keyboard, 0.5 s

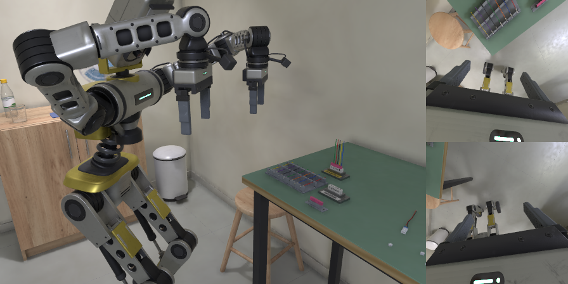R -44 220 730, 0 100 0, -31 0 -95, 110. L 133 272 1054, 0 100 0, -31 0 -95, 110. Base. Camera 534, -1 35 94, 100 3 0

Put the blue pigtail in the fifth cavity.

R> a1 f1 L> s1 B 66 -8 -14.1
